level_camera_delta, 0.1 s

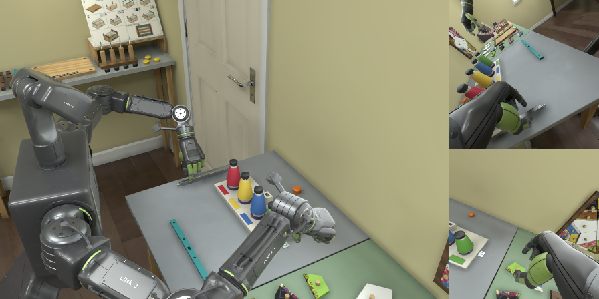R 184 784 793, -12 95 28, 91 0 41, 23, tips 15 20 124, 15 73 125, 7 43 74, -10 40 66, -22 39 59. L -161 944 1268, -8 100 -5, -44 1 90, 12, tips 15 -28 125, 15 -67 126, 6 -44 74, -10 -40 66, -21 -39 59. Base. Camera 978, -2 55 84, 100 3 0

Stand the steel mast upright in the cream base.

R500500500500500500501t501500500m500500500r500500500l501501501 L500505500500500500491t500494498i500505498m500500499r500500500l500500499 B500500500
